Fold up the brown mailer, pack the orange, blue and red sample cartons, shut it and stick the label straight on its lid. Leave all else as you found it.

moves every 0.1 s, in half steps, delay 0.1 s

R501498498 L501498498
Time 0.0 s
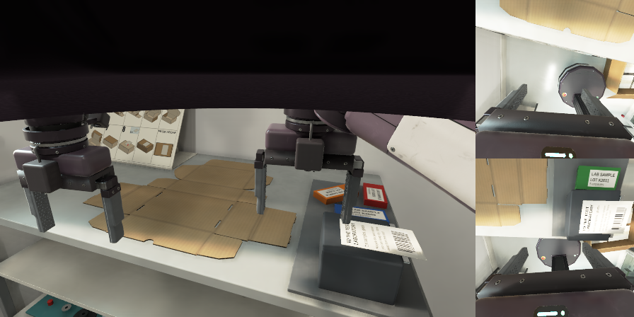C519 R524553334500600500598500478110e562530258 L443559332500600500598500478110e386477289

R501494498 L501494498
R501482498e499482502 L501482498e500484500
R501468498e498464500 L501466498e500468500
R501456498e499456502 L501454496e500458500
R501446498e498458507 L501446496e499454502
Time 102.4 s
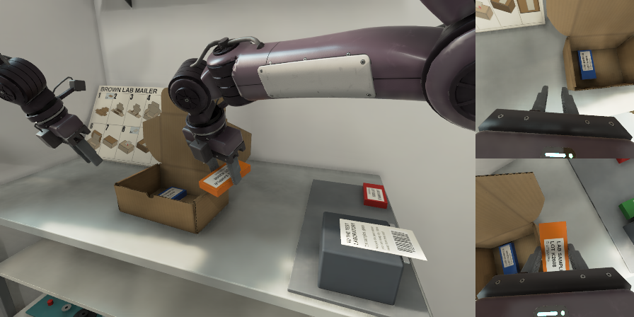C519 R487557385519589541582508444050e544502300 L415555399529587541582500442026e332489324

R419504557488478495500
R421506558486478493500
R437524546487482497500
R461552528484488502500
R484574512483494506500
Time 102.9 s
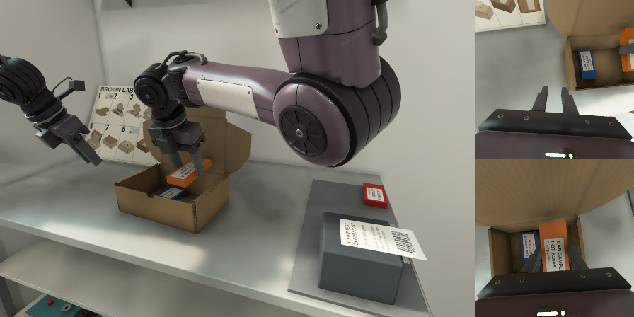C519 R471564397516594532590499457050e521510314 L415555399529587540582500442026e332489324

R497580503485498508500
R501574498489500507500
R503558497
R503540497499500502500
R503524497500500502514
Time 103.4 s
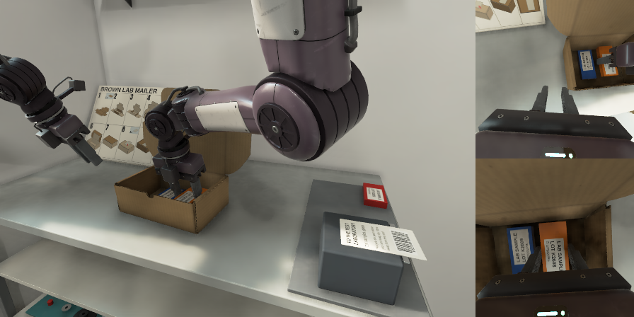C519 R470583398511597523591500458050e519510318 L415555399529587541582500442026e332489324

R501512498500500500509
hold
hold
hold
R501480494502500500500
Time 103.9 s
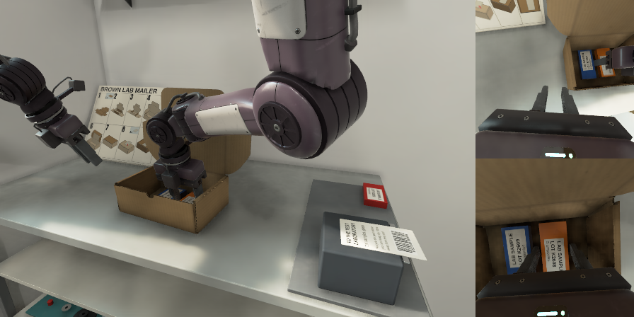C519 R470584398511597523591499458059e519510318 L415555399529587541582500442026e332489324

R498450490504500499500
R498422490513500495500
R496402491528500487500
R517412477530506489500
R552442459524516498500
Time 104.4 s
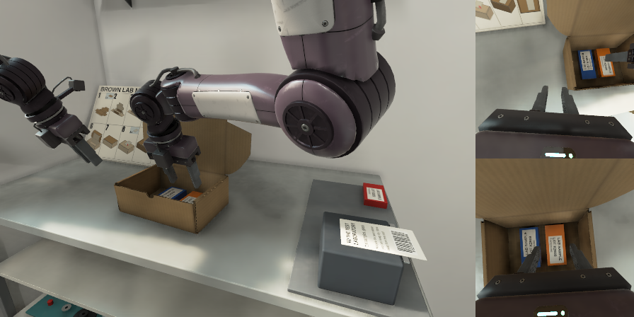C519 R472562393519589540589502455059e529507316 L415555399529587541582499442026e332489324

R576470449517522504500
R589488441511524510500
R590496439507526513500e581452443
R590496439509526510500e578438450
R593496449507524511500e571432446
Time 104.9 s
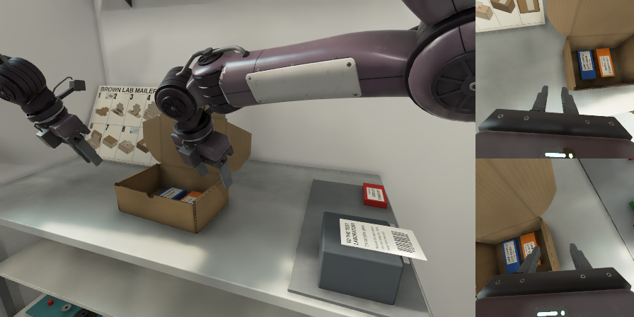C519 R494559379521587545577514437059e553493302 L415555399529587541582500442026e332489324

R594500457504518509500e560434440
R598500478501510506500e543444446
R600502505497500503500e526460461
R600504523492492500500e517470484
R599506534489486498500
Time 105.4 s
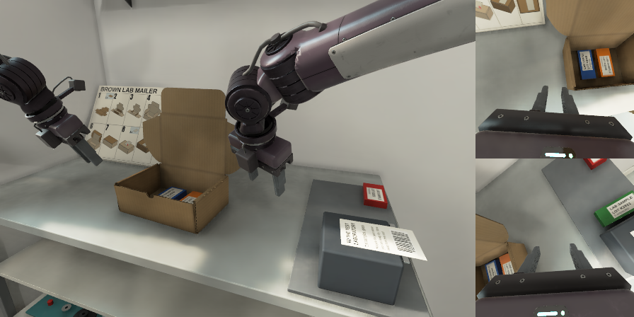C519 R521559376519588543572517433059e565478290 L415555399529587541582500442026e332489324

R598506538489486498500
R596504539489486498504
R596502539489484498500
R596502539489484497500
R595504537489486497500
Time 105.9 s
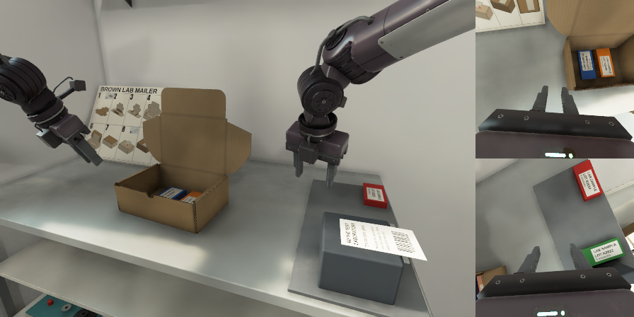C519 R549561387514592535582509443062e567474294 L415555399529587541582500442026e332489324

R594504539491486498500
R594502539491486498500
R595502537489486498500
R596504539489486498500
R596504539491486496500
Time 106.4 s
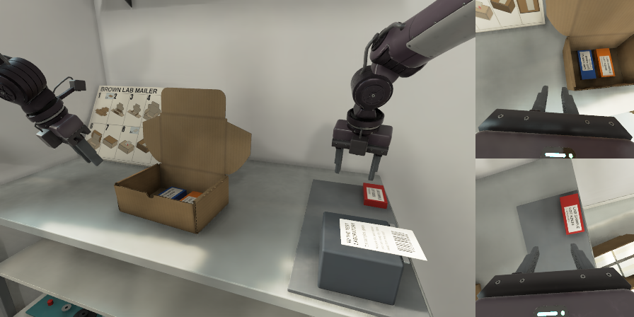C519 R579563399510596527590503456063e565476306 L415555399529587541582500442026e332489324

R580522534491488498500
R557552531493492498500
R532550521497496497500
R512520507500498498500
R501502498
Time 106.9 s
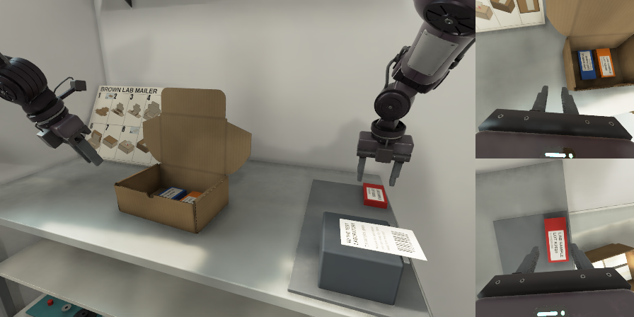C519 R590572406509597524592501462063e559479322 L415555399529587540582500442026e332489324

hold
hold
hold
hold
hold
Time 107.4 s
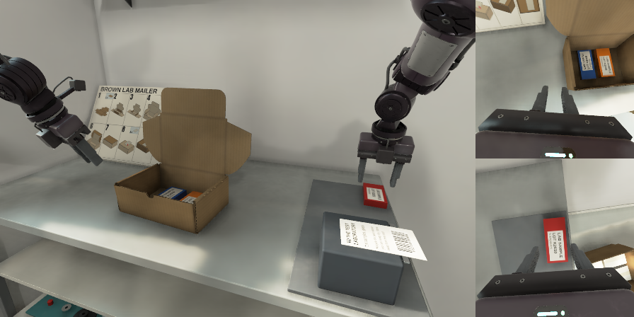C519 R590572406510597524592500461063e559479322 L415555399529587541582500442026e332489324

R496496499
hold
hold
R500500498
R500514502
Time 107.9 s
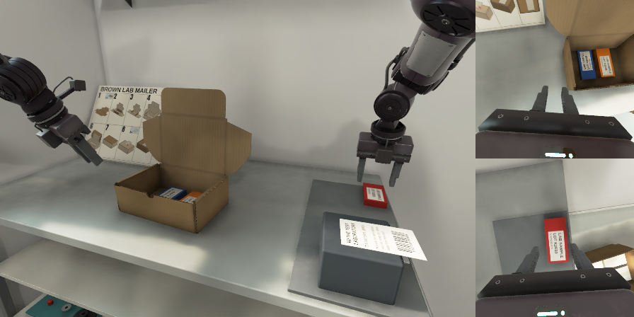C519 R590572406510597524592500461063e558479322 L415555399529587541582500442026e332489324

R502528508500498500500
R502532510
R502530508
R501526506
R501522504
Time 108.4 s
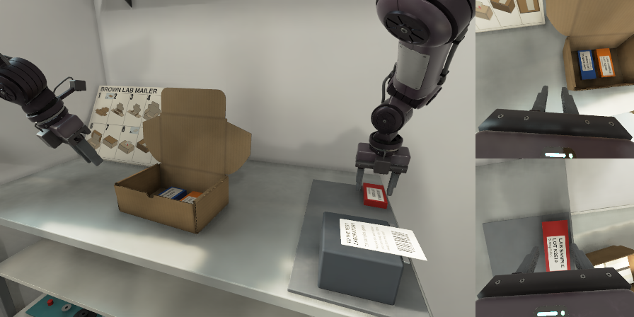C519 R591582409509597524593500462063e552481332 L415555399529587541582500442026e332489324

R498512500
R498502499
hold
R497496497500500500494
hold
hold
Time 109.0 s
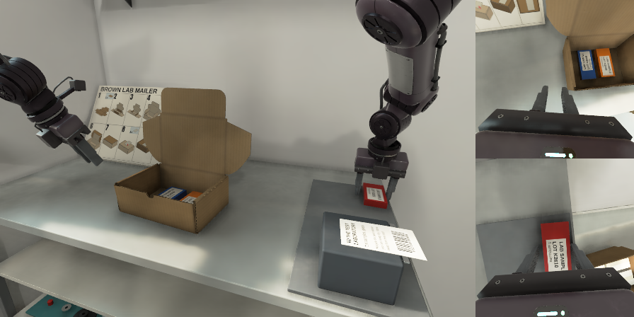C519 R591583409509597524593500462063e550481335 L415555399529587541582500442026e332489324

hold
R497496495502500500494
hold
R499498496500500500494
hold
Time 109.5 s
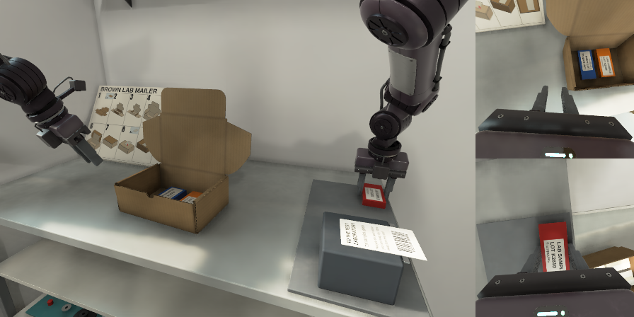C519 R591583409510596524593500462051e550481334 L415555399529587541582500442026e332489324

R495492497500500500494
R493470489
R494442483
R492418475500500500500
R489406472e546468444
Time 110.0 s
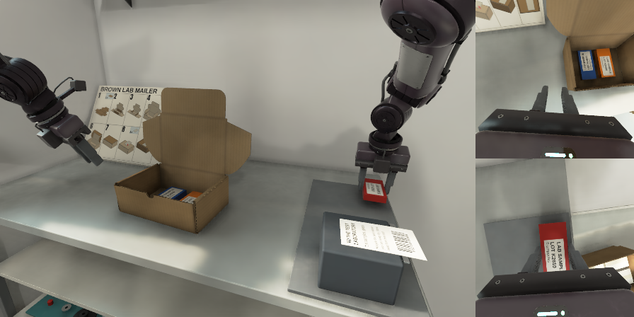C519 R591574407510597524593500462050e558479322 L415555399529587540582500442026e332489324

R491432482
R494474493
hold
hold
R456490480
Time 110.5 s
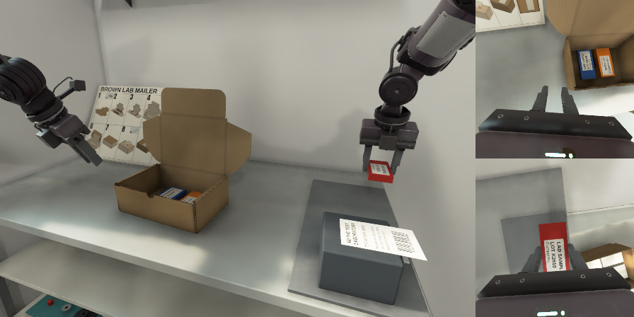C519 R589563404510597524593500462050e562476318 L415555399529587540582500442026e332489324

R414480461
R402478454502502500500
R401480458504504501500
R400486462506508501500
R401492466508512500500
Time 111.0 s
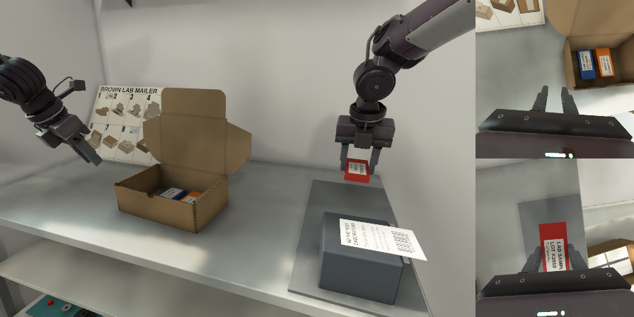C519 R564559394511596527591501459050e567474303 L415555399529587541582500442026e332489324

R401494466511514502500
R399496467513514503500
R399494467513514501500e498506484
R401494464513514501500
R401494466513516501500
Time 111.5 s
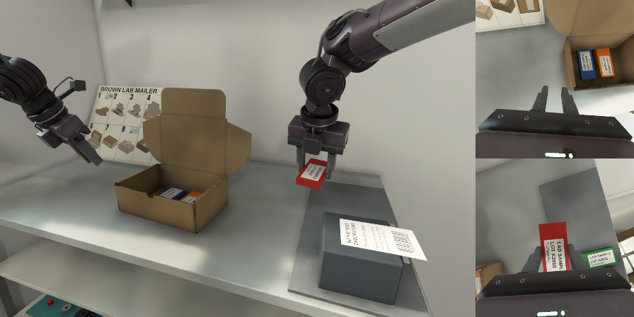C519 R539558386514593535585507448050e566475296 L415555399529587541582500442026e332489324

R399496467513516501500
R400496469513514501500
R400494471511512502500
R399496481508508500500
R398498496506504499500
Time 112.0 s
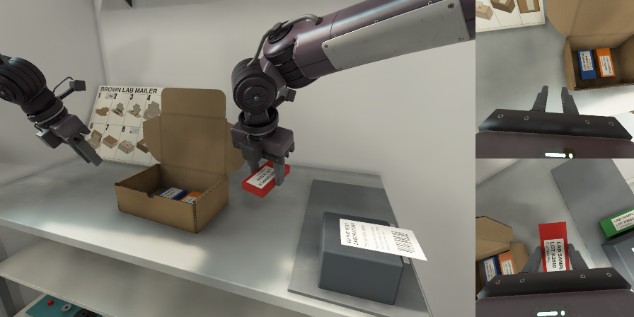C519 R511557378518589542577514438050e559487295 L415555399529587541582500442026e332489324

R401500518501496496500
R404502536495488495500
R407502547493484496500
R410502553491482496500
R413502556488480495500
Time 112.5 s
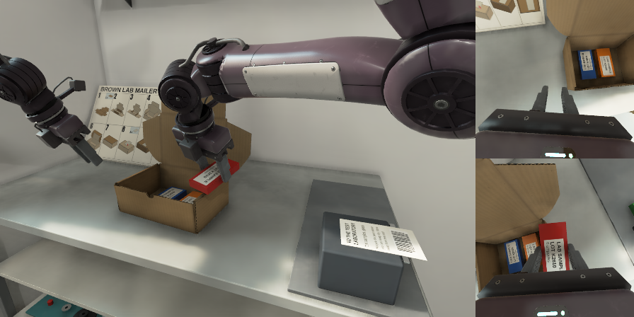C519 R481557388518589541584508446050e537505308 L415555399529587541582500442026e332489324

R414506554488480495500
R422516550489482497500e416514570
R434530543486484501500e427502565
R461556526481490507500e450498541
R487576507480496509500
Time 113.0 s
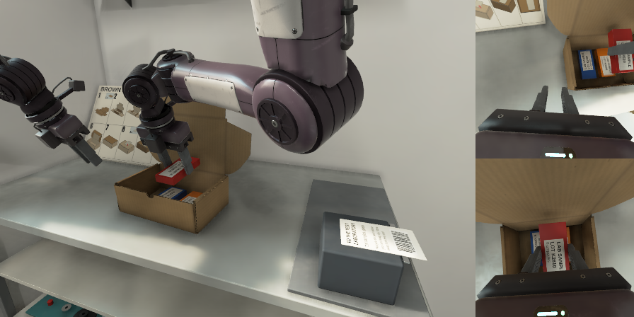C519 R462563401514594532591500458050e515509324 L415555399529587541582499442026e332489324

R501570498487500507500
R503554495
R503538497
R504520499500500500515
R503508497500500500506
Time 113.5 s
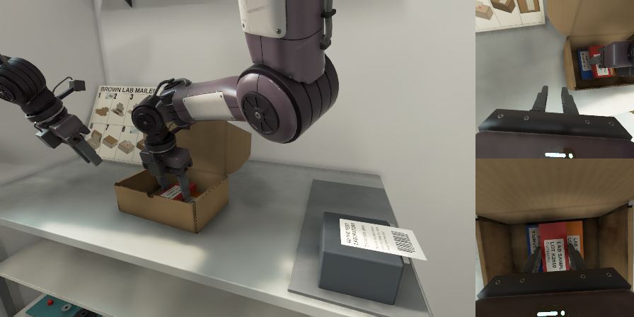C519 R462579401511596524591500459050e515507327 L415555399529587541582500442026e332489324

hold
hold
hold
hold
R501494498
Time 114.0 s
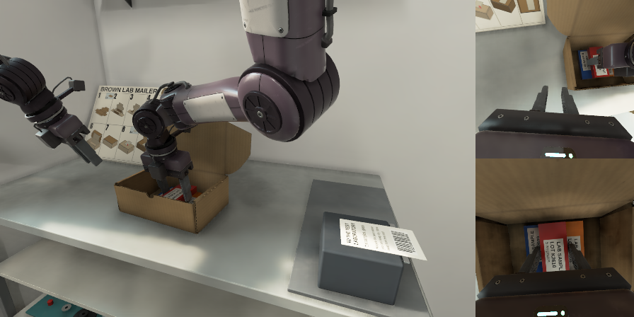C519 R462580401511596524591500459056e515507327 L415555399529587541582500442026e332489324

R498470492
R499442486506500499500
R510420481522496489500
R521410474532490480500
R522422464525474475500
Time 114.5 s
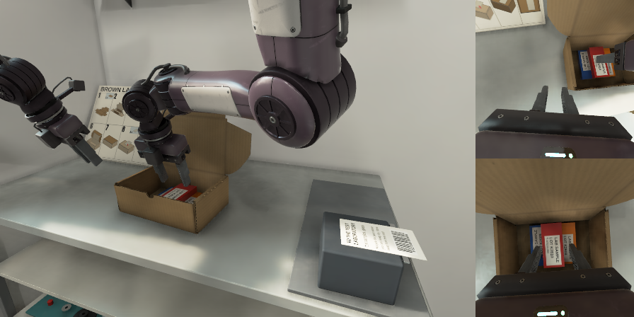C519 R464563397517591538593498462056e522507323 L415555399529587541582499442026e332489324

R519446458510460473500
R510470473502470481500
R504490491
hold
hold
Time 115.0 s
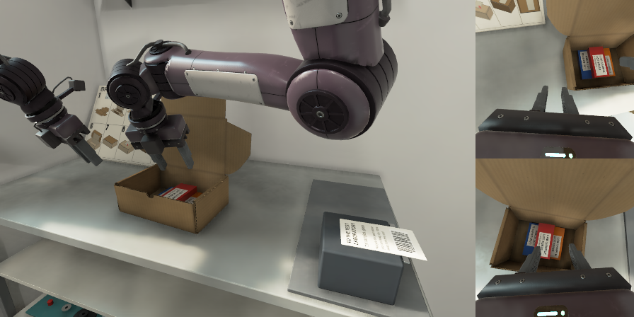C519 R466556392521587546597487481056e528505322 L415555399529587541582500442026e332489324

hold
hold
R503500495
R505500495
hold
hold
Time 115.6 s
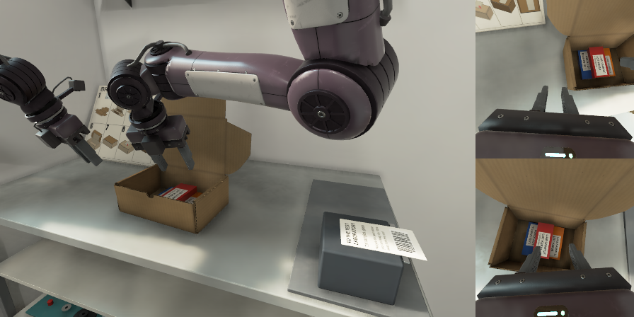C519 R466556391521587545597487481056e528505321 L415555399529587541582500442026e332489324

hold
B500503496
B500511484
B500522467
B500533452
B500540442
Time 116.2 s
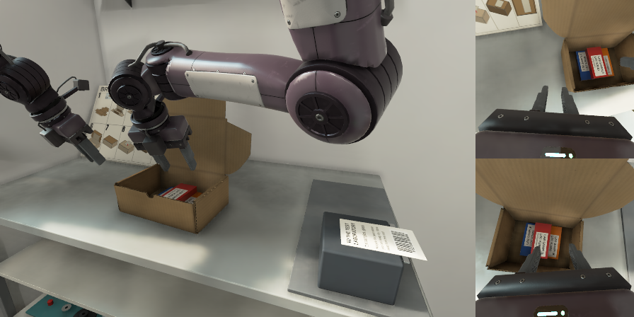C519 R468556390524587544596487474056e522505314 L417555401531587538577500437026e327489336

B500543439
B501541442
B501534451
B500523464
B500511482
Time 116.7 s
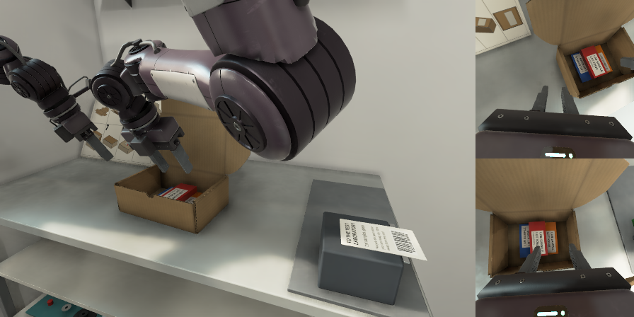C519 R467556387533587537587487453056e507505301 L420555409540587530562499421026e320489361

hold
hold
hold
hold
hold
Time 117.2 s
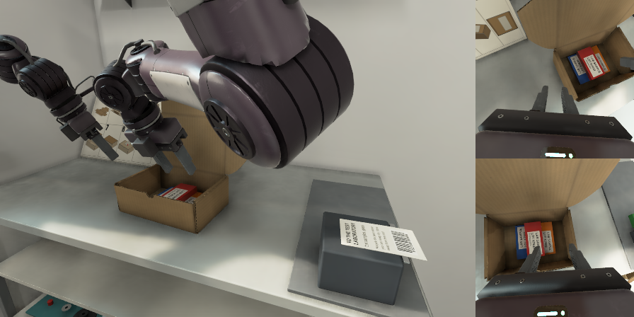C519 R469556386533587537587487453056e507505301 L422555408540587530561500421026e320489362

hold
hold
hold
R522498497511488502497
R542500496519476502507
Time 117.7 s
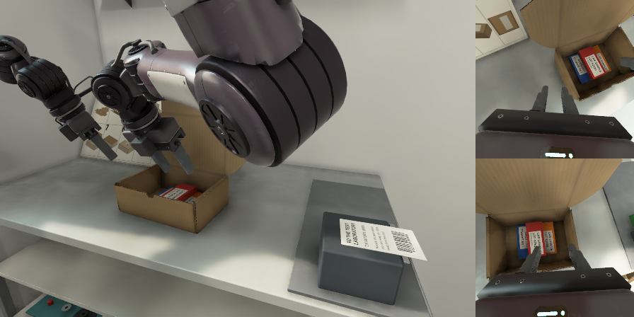C519 R468556387532586539588488454056e512502302 L421555409540587530561500421026e320489362

R553502491519474504500e627382513
R557504488518472506504e606378497
R559498490520466505500e587384475
R562492491522462507500
R563480497520456507500 L493492514502514493511
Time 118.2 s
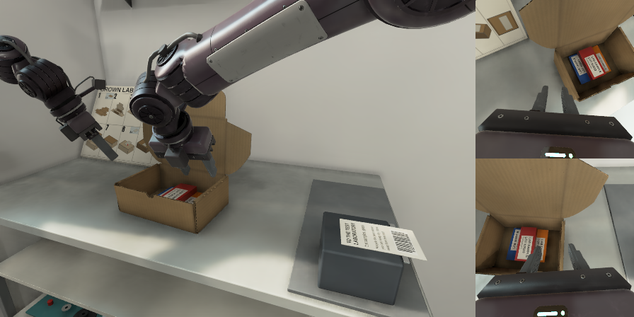C519 R483556385515578561598497479053e539471298 L421555409540587530561500421026e320489362

R559466506516444506500 L484480545508538482500
R548454513510436506500 L477470567512552472523
R539446517505434505500 L473466575511558470500
R535442518501436506500e511448487 L484468578510556475529
R535442518498436507500 L506476583505548480500
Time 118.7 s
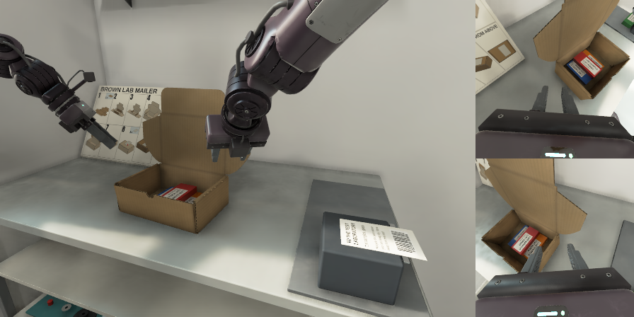C519 R498543388470570564592503540050e546454285 L416548426568573512519499402026e316479369

R537442518497434505500 L528484582499540488500
R538444513499436504500 L546488577495530495500
R536446512499442504500 L550492570494522501500
R529454507499452504500 L542494556495518503500
R522460505499458504500 L534494545495516503500e604458572
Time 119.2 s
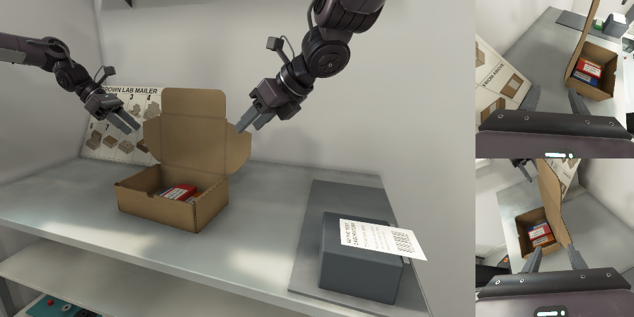C519 R508529392437569537556507582050e546447296 L428546447572569489490494401055e343480391

R517464504499464502500 L526494539497514503500e602446566
R511476503500478500500 L513494528e571460538
hold
L497498495
hold
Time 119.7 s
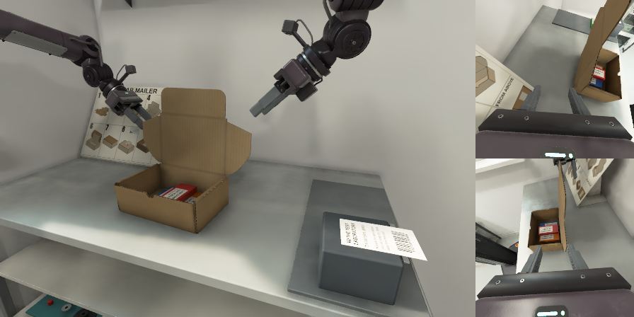C519 R511525393431568525541508591050e544443304 L432545453570570483484492402055e356473399

hold
hold
R499500502
L499496494
R498498499
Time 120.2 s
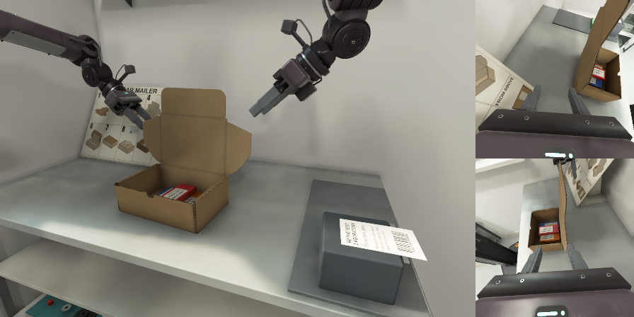C519 R511525394431568525541508591050e544443305 L432545453570570483484492402055e356473399

hold
hold
hold
R477506532
R452512563
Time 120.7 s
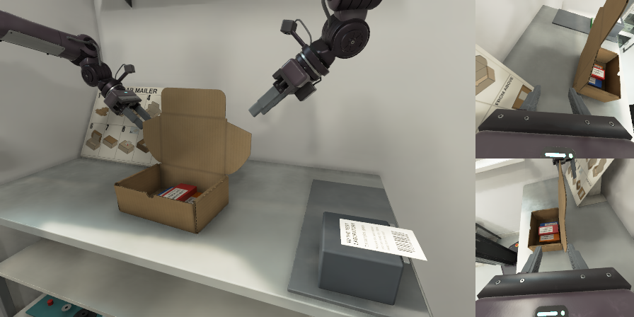C519 R509525396431568525541508591050e543444307 L432545453570570483484493402055e355473399

R435514563
R432516549 L503500495
R440526531e477518543 L535506473500502500500
R451534518 L561510454500504500500
R458538512 L547506466
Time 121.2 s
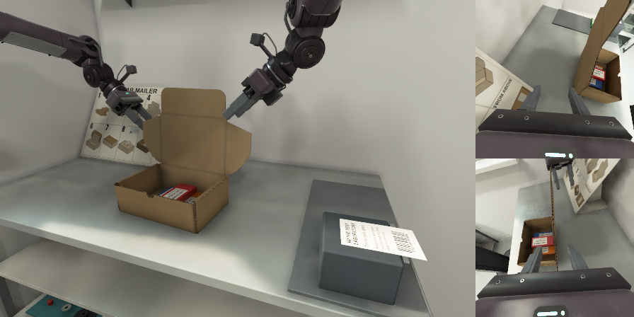C519 R492532410431568525541508591050e538449320 L438547449570570482482492402055e357476398

R462536511 L518498488
R475522506 L501498496
hold
hold
R501496496500500500460
